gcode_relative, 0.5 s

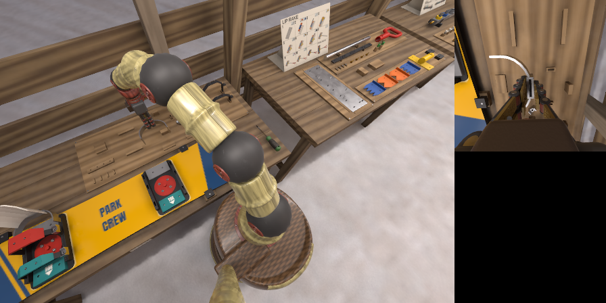R 732 136 107, 1 0 -100, 100 -8 1, 14. Base. Camera 33 155 865, 38 -28 -88, -59 -81 1

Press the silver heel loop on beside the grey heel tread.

G91 G1 X-99.6 Y48.5 Z10.5 A0.0 B0.0 C0.0 S0.0
